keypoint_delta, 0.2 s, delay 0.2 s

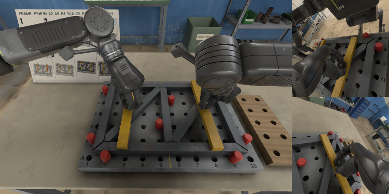R 192 334 278, -1 100 0, 79 1 62, 29, tips 13 24 124, 24 68 125, 6 69 126, -10 43 56, -22 42 51. L -59 335 280, 1 100 0, -68 1 73, 29, tips 16 -25 124, 24 -69 125, 6 -69 125, -10 -43 56, -22 -42 51. Base. Head 0 41. Camera 441, 0 74 67, 100 0 0

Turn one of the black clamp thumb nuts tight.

R499500501507501531498500468t503509498i500497499m500497499r500500500l501500500 L501500499529500501467500504t500490497i499506498m500504499r500501500l500500500 B500500500 E501500
